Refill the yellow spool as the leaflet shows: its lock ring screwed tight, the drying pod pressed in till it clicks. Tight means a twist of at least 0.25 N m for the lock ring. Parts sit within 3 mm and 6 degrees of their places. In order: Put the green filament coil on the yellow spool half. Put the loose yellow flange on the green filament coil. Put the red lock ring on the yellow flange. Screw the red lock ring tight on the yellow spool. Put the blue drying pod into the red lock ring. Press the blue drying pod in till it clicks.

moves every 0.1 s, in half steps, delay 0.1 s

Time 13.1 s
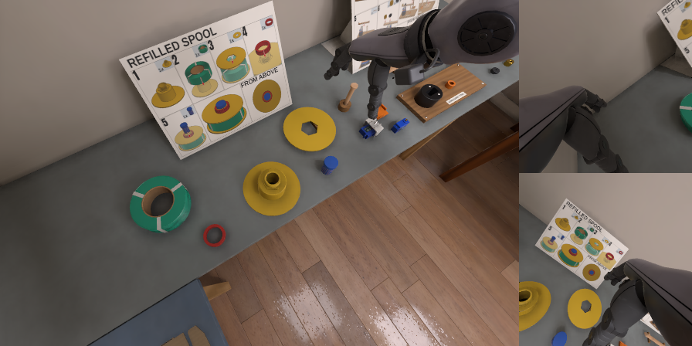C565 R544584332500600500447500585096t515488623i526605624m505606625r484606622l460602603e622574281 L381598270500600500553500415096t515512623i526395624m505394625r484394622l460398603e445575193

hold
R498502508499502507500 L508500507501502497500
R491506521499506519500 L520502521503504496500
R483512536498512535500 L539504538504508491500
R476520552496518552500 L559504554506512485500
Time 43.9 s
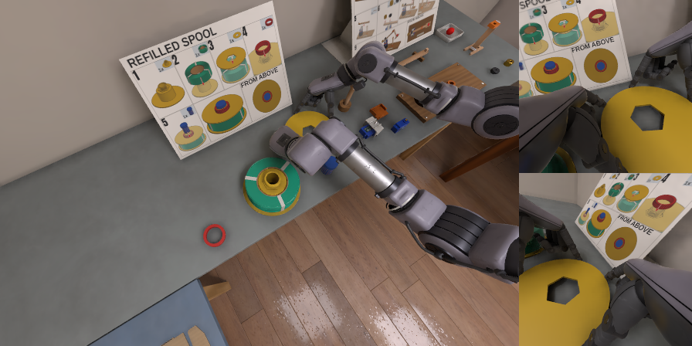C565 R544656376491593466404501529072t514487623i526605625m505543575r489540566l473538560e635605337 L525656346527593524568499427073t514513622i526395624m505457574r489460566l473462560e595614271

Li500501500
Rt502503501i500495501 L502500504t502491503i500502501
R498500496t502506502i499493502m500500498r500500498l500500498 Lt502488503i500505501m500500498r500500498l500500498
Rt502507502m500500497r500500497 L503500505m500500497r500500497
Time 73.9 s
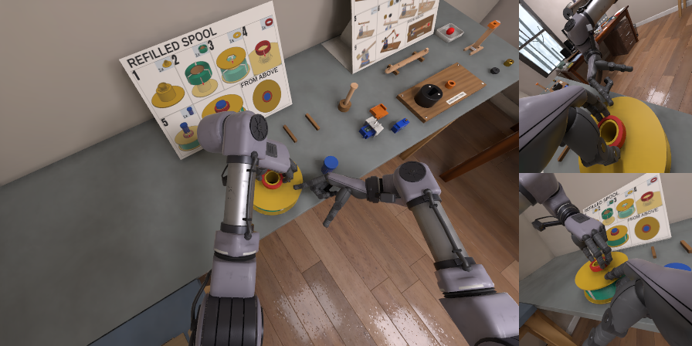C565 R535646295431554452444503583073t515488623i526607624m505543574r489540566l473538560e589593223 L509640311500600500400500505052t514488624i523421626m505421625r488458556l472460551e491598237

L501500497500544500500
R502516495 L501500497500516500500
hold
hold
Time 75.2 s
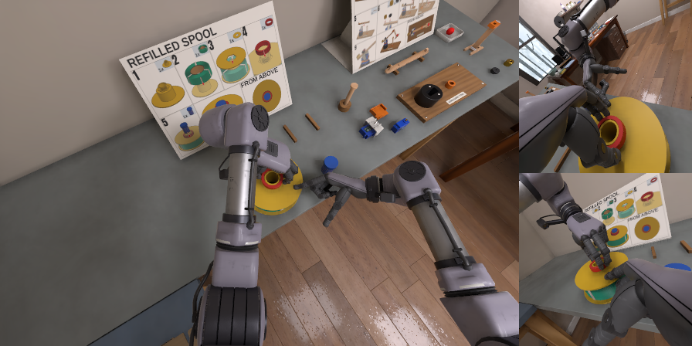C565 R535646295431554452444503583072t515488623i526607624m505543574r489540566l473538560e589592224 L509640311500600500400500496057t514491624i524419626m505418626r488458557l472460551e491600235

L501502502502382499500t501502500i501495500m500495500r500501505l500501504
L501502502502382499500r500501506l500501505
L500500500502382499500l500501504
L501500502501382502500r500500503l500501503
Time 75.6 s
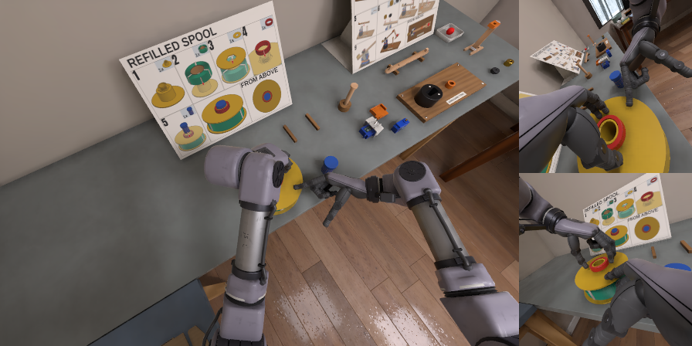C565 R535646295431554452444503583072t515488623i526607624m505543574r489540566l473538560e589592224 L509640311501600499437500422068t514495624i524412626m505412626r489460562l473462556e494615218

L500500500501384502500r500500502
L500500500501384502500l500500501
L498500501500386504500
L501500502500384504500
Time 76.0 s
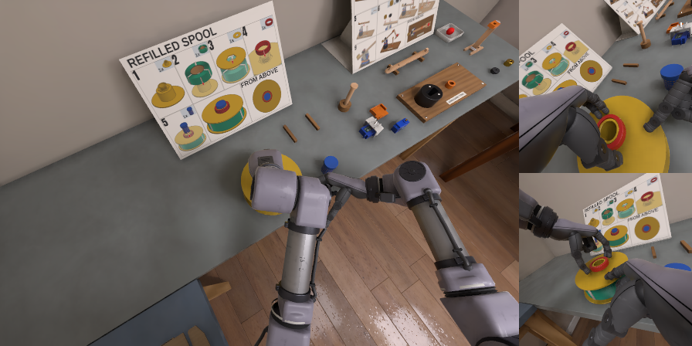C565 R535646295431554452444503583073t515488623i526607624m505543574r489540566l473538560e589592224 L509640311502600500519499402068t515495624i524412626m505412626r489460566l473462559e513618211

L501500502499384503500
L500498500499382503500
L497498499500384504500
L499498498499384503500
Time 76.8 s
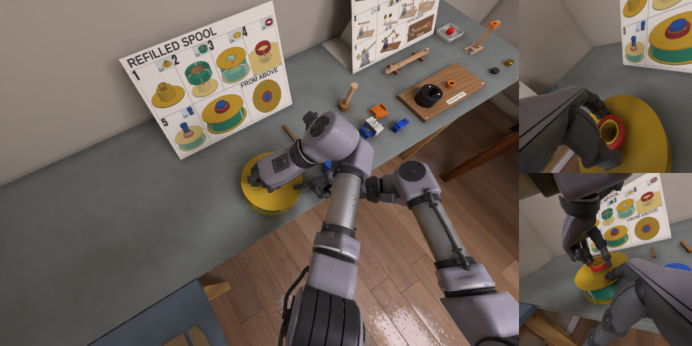C565 R535646295431554452444502583072t515488623i526607624m505543574r489540566l473538560e589592224 L508640312500600501596500529064t515493624i524413626m505414626r489460566l473462559e523591238

Lt501501500i500504500m500505500
L498500496497500499500i500504499m500504499
L499500498500510500500t501494500i500502499m500503499
L500500500500530500500t501486499i500505499m500505498r500500497l500500498
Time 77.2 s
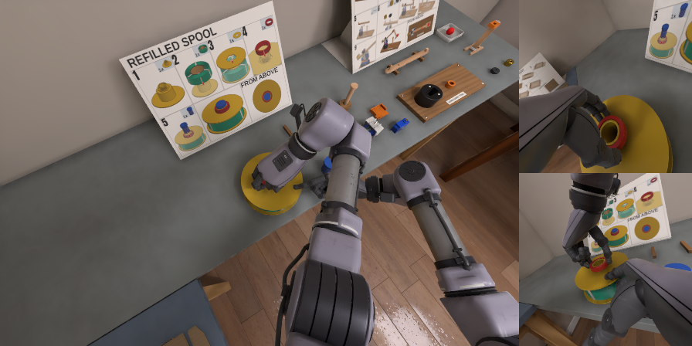C565 R535646295431554452444503583073t515488623i526607624m505543574r489540566l473538560e589592224 L508640311500600500587500549056t515492624i523421626m505421626r489460566l473462559e523581244

L502502499500552500500t501480498i499508499m500507498
L500502500500578500500r500500497l500500497
L500502500500596500500t501481498i499510499m500509498r500500497
L502502499500604500500l500500498
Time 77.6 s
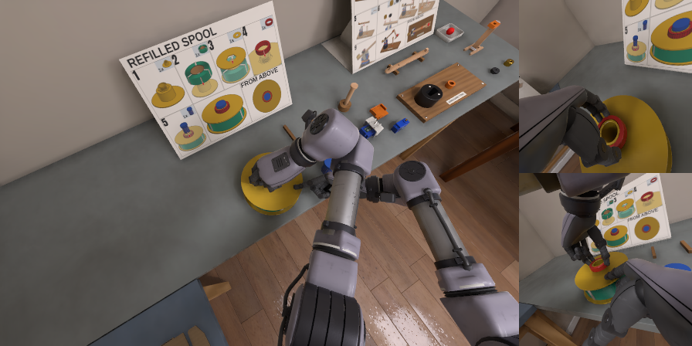C565 R535646295431554452444503583072t515488623i526607624m505543574r489540566l473538560e589592224 L508640312500600500599500514052t515489624i523421625m505422625r489460563l473462557e524595234

L502502499500604500500r500500497l500500498
L502502499502606499500
L502502499502606499500r500499497l500500498
L504502498502606499500
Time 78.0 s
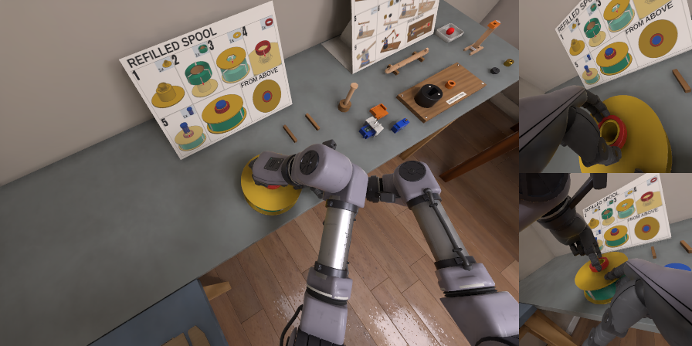C565 R535646295431554452444503583072t515488623i526607624m505543574r489540566l473538560e589592224 L508640312500600500580500440052t515488624i523421625m505422625r489460560l473462555e523611218

L504502498502604499500t500482498r500499498l500499498
L503502496502606499500
L503502496500608500500r500499498l500499498
L503502496499606498500
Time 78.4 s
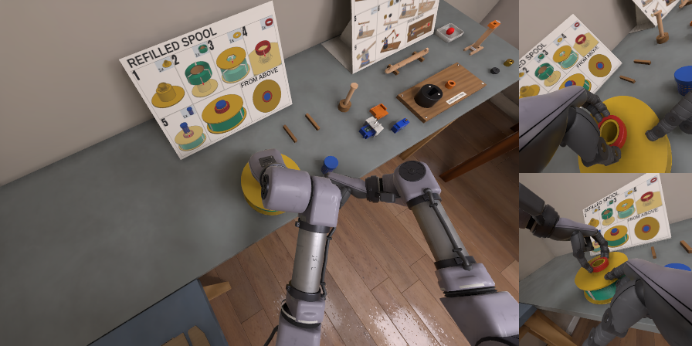C565 R535646295431554452444503583072t515488623i526607624m505543574r489540566l473538560e589592224 L509640312500600501514501401052t515488624i523421625m505422625r488459557l473461553e513618211

L503502496498608496500
L501502497498606496500t501483498m500510498r500499500l500499499
L500502496499606498500
L500502496499606498500
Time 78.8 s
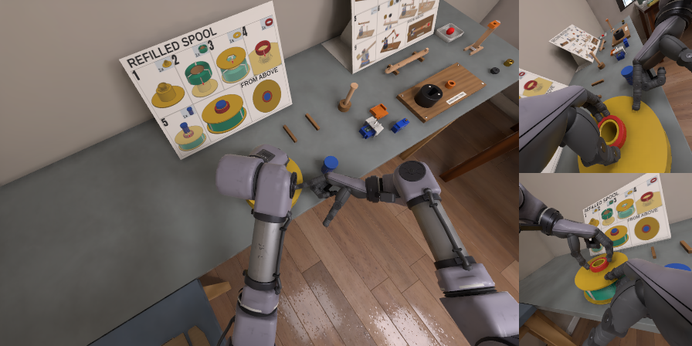C565 R535646295431554452444502583072t515488623i526607624m505543574r489540566l473538560e589592224 L509640312499600500440500420052t514488624i523421625m505422625r488458556l472461551e496616217

L500502496496606497500
L500500496496606497500
L497500495496602497500
L497500495499590498500
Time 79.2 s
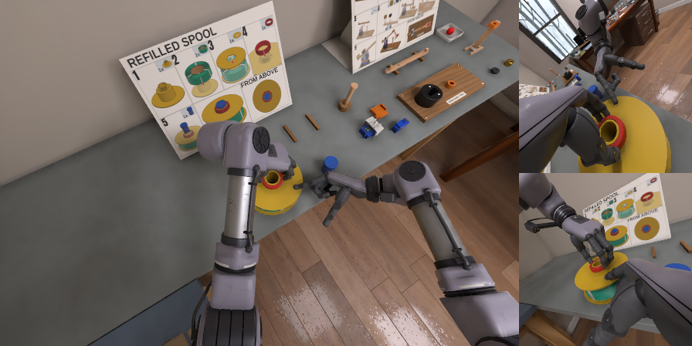C565 R535646295431554452444502583072t515488623i526607624m505543574r489540566l473538560e589592224 L509640311500600500401500486052t514488624i523421625m505422625r488457556l472460551e490603232

L498500496500570500500
L500500496500540500500
L500500496498516501500
Lt503482498
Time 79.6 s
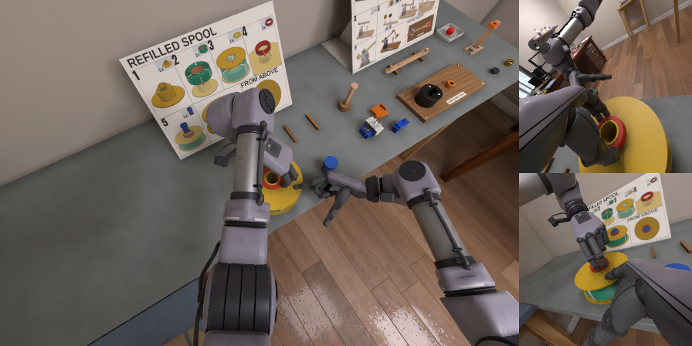C565 R535646295431554452444503583072t515488623i526607624m505543574r489540566l473538560e589592224 L509640311501600500407501537052t513488624i523422625m505422625r488457556l472460551e495587245

hold
L499502498500500500500
hold
hold
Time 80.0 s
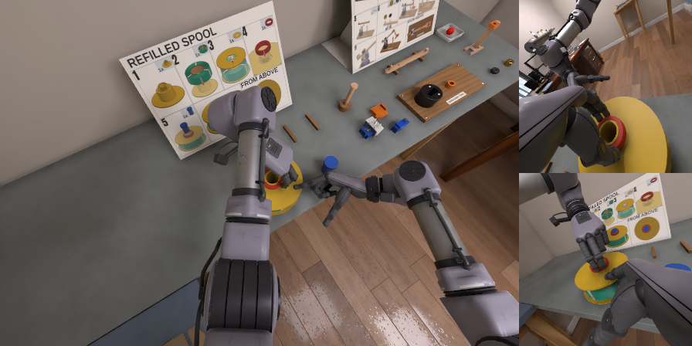C565 R535646295431554452444503583072t515488623i526607624m505543574r489540566l473538560e589592224 L509640311500600500408500539052t513489624i523422625m505422625r488457556l472460551e496586246

hold
L500500496500498500500t504483498i499508499m500508498
L498500496500496500500t502493500i500504500m500504500
Lt499500500i500499500m500499500
L499500498500490500500t500501500
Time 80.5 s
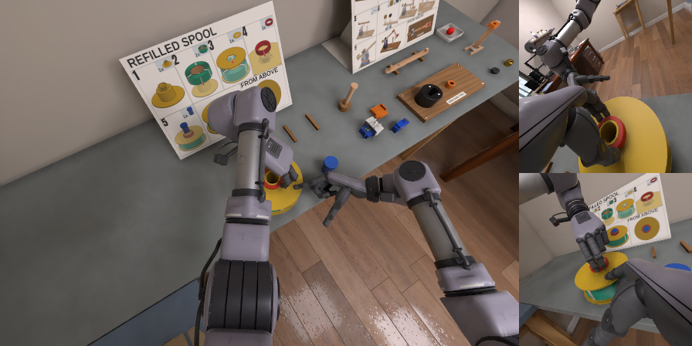C565 R535646295431554452444503583072t515488623i526607624m505543574r489540566l473538560e589592224 L509640311500600500408500539053t513489624i523422625m505422625r488457556l472460551e496586245

L499502498500462500500i500499500
L499502498500432500500t501501500m500499500
L501502497500406500500t501502500i500498500m500498500
L503502501500392500500t501505500i501493500m500494500r500501501l500501501
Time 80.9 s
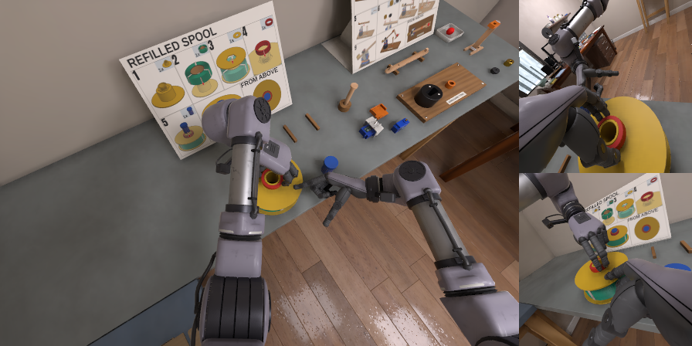C565 R535646295431554452444503583072t515488623i526607624m505543574r489540566l473538560e589592224 L509640311500600500401500513057t513491624i524420625m505419625r488457556l472460551e492596239

L500502500500384500500t501504500i501492500m500493500r500501505l500501504
L502502499502382499500t501502500i501495500m500495500r500503506l500501504
L503500501502384499500r500502507l500501505
L501500502502384499500r500501505l500501505
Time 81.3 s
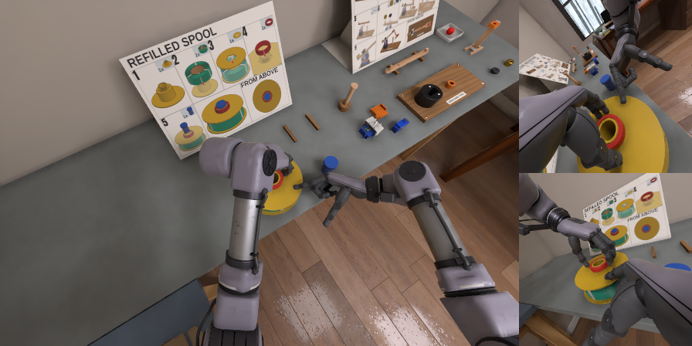C565 R535646295431554452444503583072t515488623i526607624m505543574r489540566l473538560e589592224 L509641311499600499423499436068t514495624i524412625m505412625r488459560l473461554e492613221

L501500502502384499500
L500500500503382501500r500500502
L500500500501380502500l500500501
L500498500501384502500
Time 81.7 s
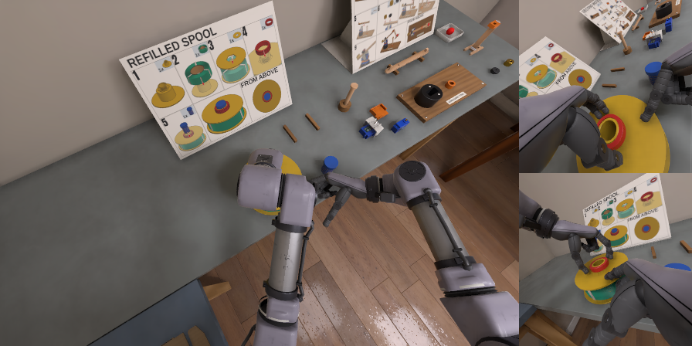C565 R535646295431554452444503583073t515488623i526607624m505543574r489540566l473538560e589592224 L509641312501600499498499400068t514495624i524412625m505412625r489460565l473462559e508618211

L501498502500382504500
L500498500500382504500
L500498500502386504500
L500498500501384502500
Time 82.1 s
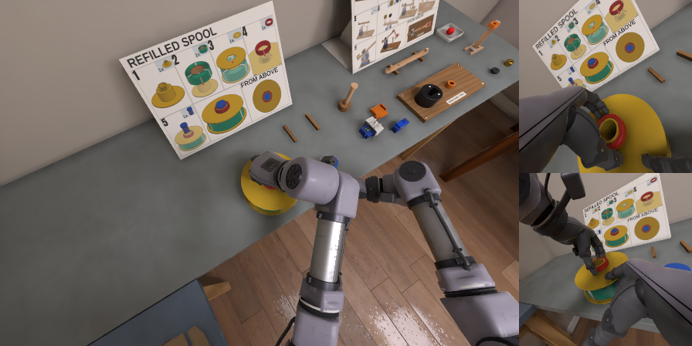C565 R535646295431554452444503583073t515488623i526607624m505543574r489540566l473538560e589592224 L509641312501600500575499433068t514495624i524412625m505412625r489460566l473462559e522612216

L500498500499384503500
L497496499499388503500t501498500i500501500m500502500
L497496499498402501500t501495500i500505500m500505500
L499498498500420500500t500491500i499508500m500509500
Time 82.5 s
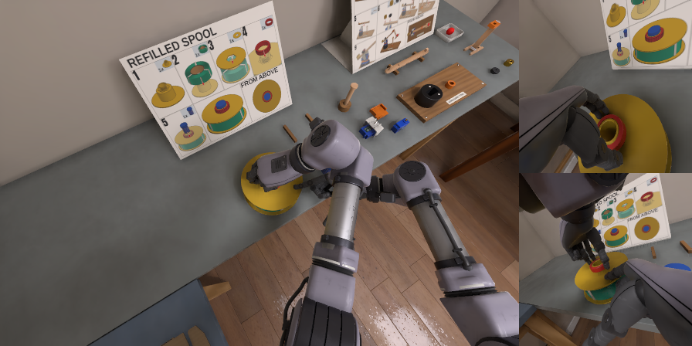C565 R535646295431554452444502583072t515488623i526607624m505543574r489540566l473538560e589592224 L508641312500600500599500512067t515494624i524412625m505413625r489460566l473462559e524596233

L498498496500450500500t500490500i499510500m500505500
Lt500501500i500505500m500505500
L496498497498500501500t501499500i500500499m500501500
L497498499498508501500t502491500i500502500m500504499r500500499l500500499
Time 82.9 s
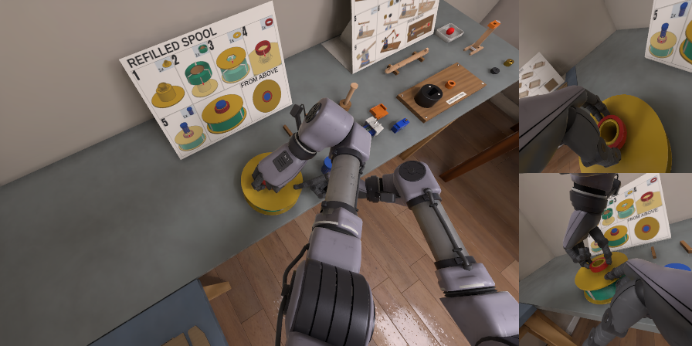C565 R535646295431554452444503583072t515488623i526607624m505543574r489540566l473538560e589592224 L508641311500600501587500549055t514490624i523421626m505420626r489460566l473462559e523581244

L500500500500528500500t502483499i500506500m500506499r500500497l500500497
L500502500502550499500t502480498i499507500m500507498
Ri500503498 L501502497500574500500t501482498i499508499m500507498r500500497
L500502500500594500500t500481498i499509499m500509498r500500497l500500498
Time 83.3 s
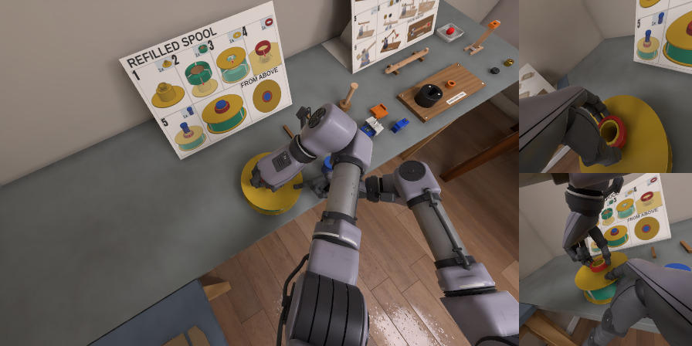C565 R535646295431554452444503583073t515488623i526608623m505543574r489540566l473538560e589592224 L508640312500600500595500530053t515489625i523421626m505422625r489460564l473462557e523590238

L500502500500604500500l500500498
L502502499500606500500r500500497l500500498
L502502499502608499500l500499498
L503502496502606499500r500499497l500499498
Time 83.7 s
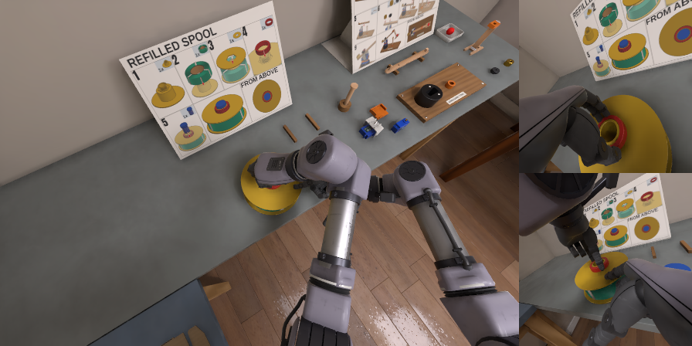C565 R535646295431554452444503583073t515488623i526608624m505543574r489540566l473538560e589592224 L508640312500600500591500459052t515489625i523422625m505422625r489460560l473462555e523607222

L503502496502606499500
Ri500502498 L503502496500608500500r500499498l500499498
L503502496500606500500
L503502496499608498500
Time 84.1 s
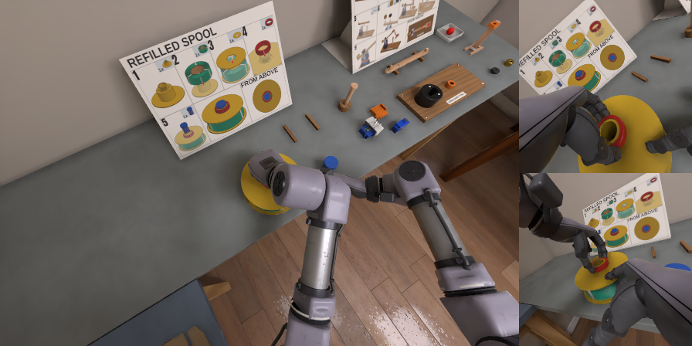C565 R535646295431554452444503583073t515488623i526607624m505543574r489540566l473538560e589592224 L509640312500600500536500407052t515488625i523421626m505422625r488459557l473461552e517616212

L503502496501610497500i499510498r500499499l500499499
L502502495501608497500
L502502495499606498500
L502502495497608499500
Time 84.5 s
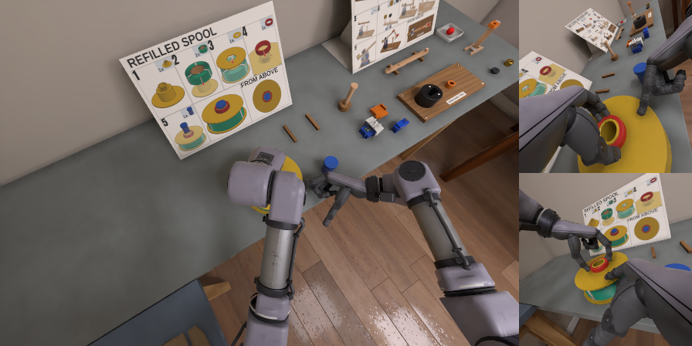C565 R535646295431554452444503583072t515488623i526607624m505543574r489540566l473538560e589592224 L509641312499600501459501409052t514488625i523421625m505421625r488458556l472460551e500618214

L502500495498606496500
L499500494498606496500
L499502494499608498500
L500500496499606498500
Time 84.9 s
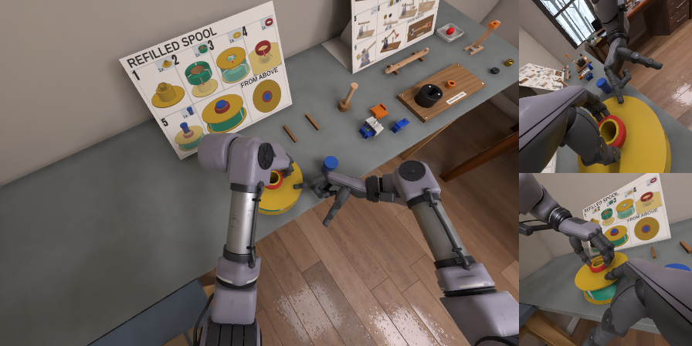C565 R535646295431554452444502583072t515488623i526607624m505543574r489540566l473538560e589592224 L509641312500600501407500464052t513488625i523421625m505421625r488458556l472460551e490608227

L499500494497592499500
L500500496497572499500
L500500496498544501500
L500500496500518500500
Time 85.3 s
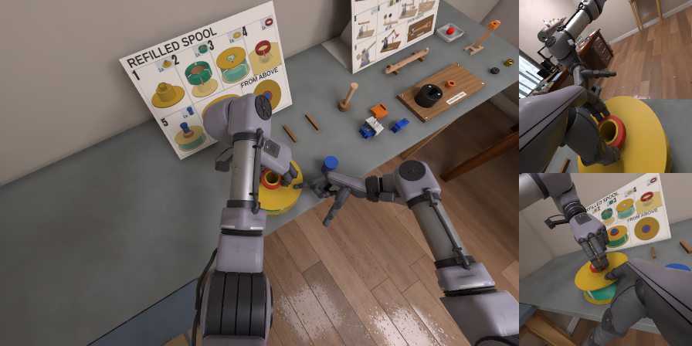C565 R535646295431554452444503583072t515488623i526607624m505543574r489540566l473538560e589592224 L509641311501600500405501531052t513488625i523421625m505421625r488458556l472460551e494589243

Ri500504498
L500500496
hold
L501502497500500500500
Lt503482497i499509499r500499500
